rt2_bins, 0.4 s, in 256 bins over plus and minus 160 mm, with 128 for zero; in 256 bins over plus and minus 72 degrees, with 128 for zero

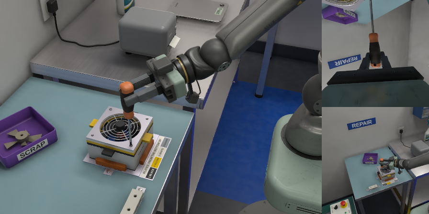R 478 275 1043, 73 64 -23, -66 75 0, 30. Base. Camera 191 894 1586, 24 -72 -65, -95 -32 0

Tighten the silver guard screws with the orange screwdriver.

0 128 128 135 128 128 136 255 128 128 128
